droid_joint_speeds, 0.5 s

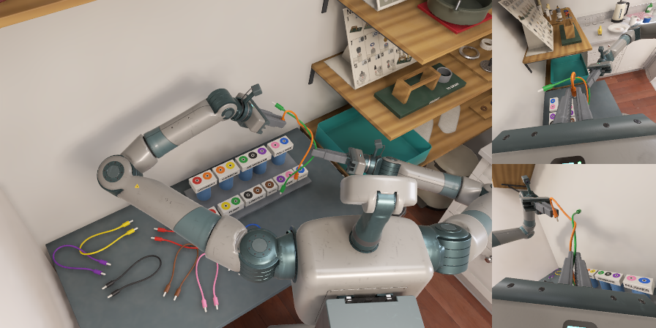R joints 53 50 -76 118 9 12 82, 552 -4 338, 25 96 9, 86 -18 -47, 5. L joints 93 60 -69 124 103 -57 2, 554 133 490, 33 -71 -62, -91 -42 0, 12. Torso joints 803. Base. Camera -462 338 1559, 62 -6 -78, -6 -100 3

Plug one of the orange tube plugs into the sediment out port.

[0.48, 0.22, -0.44, 0.25, -0.07, -0.33, 0.12, 0.95, -0.06, 0.14, 0.06, -0.04, 0.13, -0.03, -0.19, 1.00, 0.000, 0.000, 0.000, 0.000]
